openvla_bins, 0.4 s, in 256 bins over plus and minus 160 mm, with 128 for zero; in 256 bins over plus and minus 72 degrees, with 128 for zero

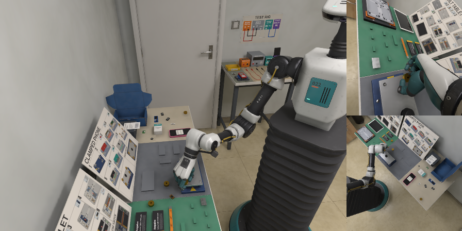R 61 314 970, 5 84 54, -59 46 -66, 17, tips 16 24 107, 18 68 108, 6 44 74, -10 40 66, -22 39 59. Base. Camera 839, -4 -84 -54

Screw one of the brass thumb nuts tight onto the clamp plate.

123 121 137 128 128 128 42 128 128 128 128 128 128 128 128 128 128 128 128 128 128 128 128 128 128
